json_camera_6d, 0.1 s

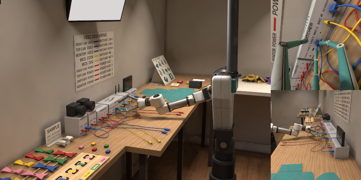R -107 128 2428, -91 19 37, 20 98 -1, 41, tips 0 -40 199, 18 10 199, -17 10 200. Base. Camera 717, 0 -98 -22
{"arm": {"position": [-0.107, 0.128, 2.428], "rotation": [0.367, -0.071, 0.927, 0.204, 0.979, -0.006], "gripper": 0.041, "thumb": [0.000, -0.040, 0.199], "index": [0.018, 0.010, 0.199], "middle": [-0.017, 0.010, 0.200]}, "base": [0.000, 0.000, 0.000]}

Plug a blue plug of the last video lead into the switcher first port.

{"arm": {"position": [-0.097, 0.106, 2.417], "rotation": [0.450, -0.056, 0.891, 0.253, 0.965, -0.066], "gripper": 0.040, "thumb": [0.000, -0.040, 0.199], "index": [0.018, 0.010, 0.199], "middle": [-0.017, 0.010, 0.200]}, "base": [0.000, 0.000, 0.000]}
